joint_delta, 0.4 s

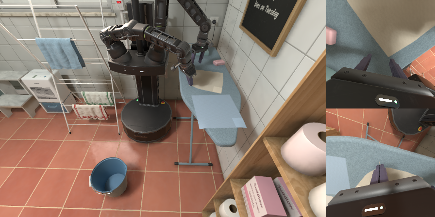R joints -58 82 11 40 -2 67 -64, 300 431 895, -20 28 -94, -80 -60 0, 2. L joints 98 -25 14 137 -2 52 -46, 70 460 932, -11 -8 -99, 60 -80 0, 64. Torso joints 538. Camera 1143 380 1467, -71 -11 -70, -16 99 -1

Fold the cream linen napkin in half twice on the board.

R499505500478499518499501 L500499500500500500500500
